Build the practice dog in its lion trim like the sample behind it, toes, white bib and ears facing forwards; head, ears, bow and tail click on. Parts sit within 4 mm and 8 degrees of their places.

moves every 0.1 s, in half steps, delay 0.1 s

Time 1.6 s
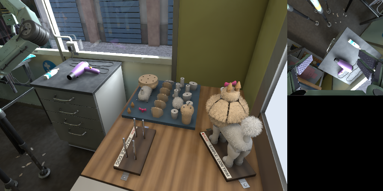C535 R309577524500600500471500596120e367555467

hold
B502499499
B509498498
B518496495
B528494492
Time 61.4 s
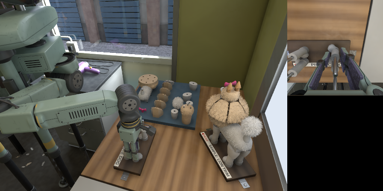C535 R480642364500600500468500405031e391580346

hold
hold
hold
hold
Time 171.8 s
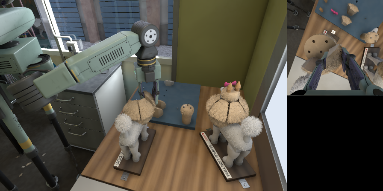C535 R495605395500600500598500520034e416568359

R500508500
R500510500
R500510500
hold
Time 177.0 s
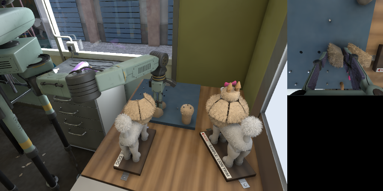C535 R508647442500600500468500405045e444577379

hold
hold
R500498500500500500486
hold
R500500500
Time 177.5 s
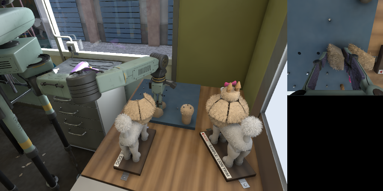C535 R508649442500600500468500405044e444578379

hold
hold
hold
hold
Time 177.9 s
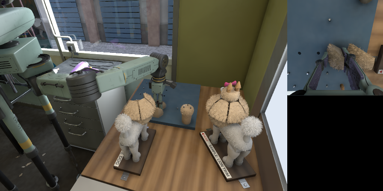C535 R508649442500600500468500405035e444578379

hold
R500482500
R498462498500498500500
R493436491500494500500
R486422482500488500500
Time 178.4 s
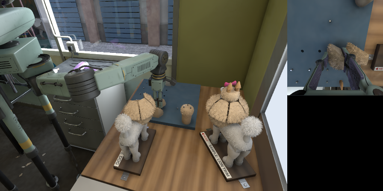C535 R508643442500600500469500405035e443576379

R475414469500478500500
R469418458500470502500
R463424451500464502500
R460426447500462502500
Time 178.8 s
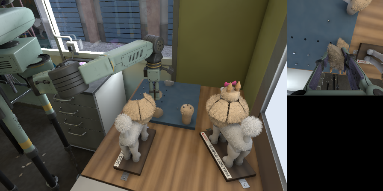C535 R502625434500600500487500401035e436568374

R460428449500462502500
R460428447500460500500
R458428445500460500500
R456434443500458502500
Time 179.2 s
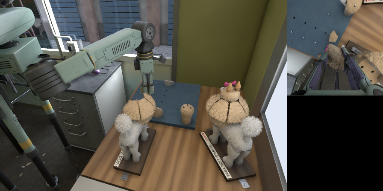C535 R493609423501600500516500401035e425563367

R449448436500452502500e452510464
R445466431500450502500
R446482429500450502500
R455498438500456502500
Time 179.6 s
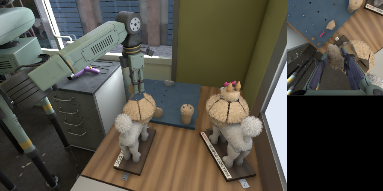C535 R482599409501600501550500413035e413565359

R471516458498470502500e458512477
R484526478498484502500e467492490
R495518493e482488498
R500506500500498500500e494496499
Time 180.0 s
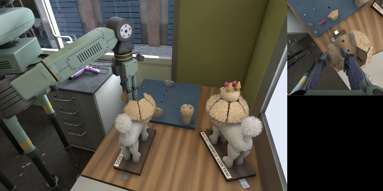C535 R476602401500600500566500425035e404567354

Re498500500
R500500500
hold
R500504498
R500510498500502500500
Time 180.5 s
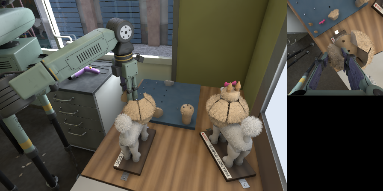C535 R476602401500600500566500425035e403566354

R500512500
R500510500
R500512500
R500512500
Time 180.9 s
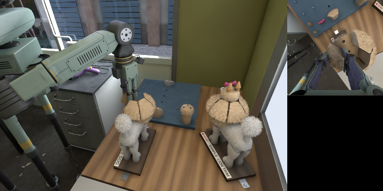C535 R476604401500600500566500425035e403567354

R500512500
R500510500
R500506500
hold
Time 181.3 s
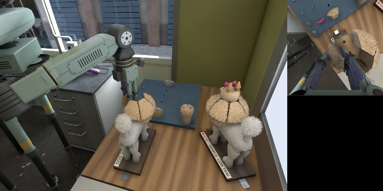C535 R476607401500600500566500425035e403569353

hold
R500500500500500500510
R500500500500500500509
hold
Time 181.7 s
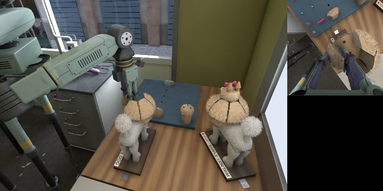C535 R476607401500600500566500425036e403569353

hold
hold
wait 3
R500480500
R500454500
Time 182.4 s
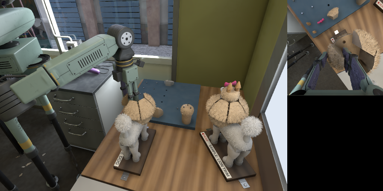C535 R476607401500600500566500424044e403569353

R502428504500498500500
R505414511500494500503
R516434532500480500500
R530466558500464500500
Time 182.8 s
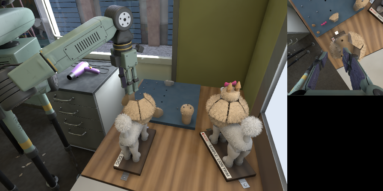C535 R477591403500600500568500427046e404562356

R539504577500454500500
R545530586500448500500
R546540590500444500500
R546540590500444500500
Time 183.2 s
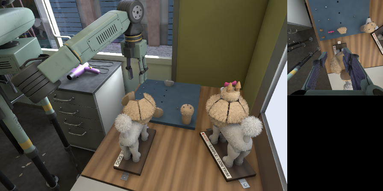C535 R485593419500600500590500456047e419562364

R546542592500444498500
R546542592502444498500
R546540590502446498500
R546542590500446500500
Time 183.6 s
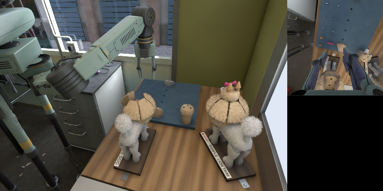C535 R496602439500600501600501497047e435568374

R544540590500444500500
R546540590500444498500
R546540588500446498500
R546542590502444498500
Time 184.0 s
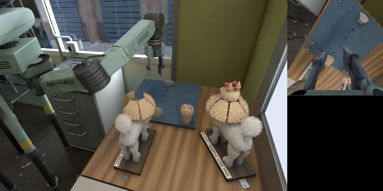C535 R506610459499600500592501538047e449573389

R546542590502446498500
R546540588500446498500
R546540590500444498500
R546540590500444498500
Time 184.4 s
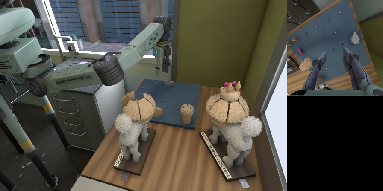C535 R516619478499600500569501572047e459578408

R546538588500446498500
R543538579500450498500
R532536556502464498500
R519532530502480498500
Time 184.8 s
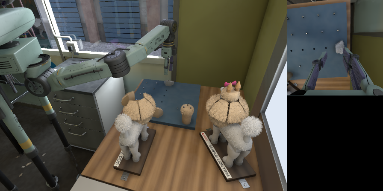C535 R525628497498600499536501593047e464583431

R509518511
R504504502500498498500
hold
hold
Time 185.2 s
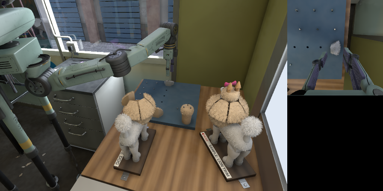C535 R526631499499600500531500595047e464585436

R500514498
R500530498500502498500
R502542498
R502548498500500498500
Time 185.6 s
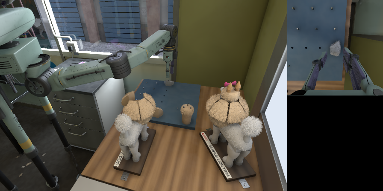C535 R527635499500600500532500595047e465587435

R500548500
R500546500
R500540500
R500532500
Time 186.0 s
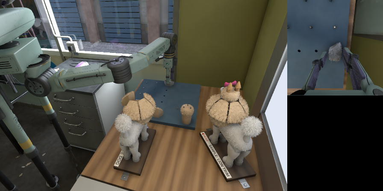C535 R527646499501600500531500595047e465592433

R500516500
hold
hold
R500500500500500500483
hold
